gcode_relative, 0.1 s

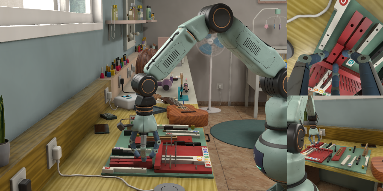R 476 221 55, 0 1 -100, 0 -100 -1, 41, tips 0 -28 147, 26 15 148, -23 15 148. Base. Camera 371 1483 521, 8 -98 -20, -100 -8 -1

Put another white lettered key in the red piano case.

G91 G1 X-0.1 Y0.0 Z1.5 A-0.1 B0.0 C0.5 S40.4
M100 (thumb) 0.0 1.1 0.0
M100 (index) -1.0 0.0 0.0
M100 (middle) 0.7 -0.9 0.0
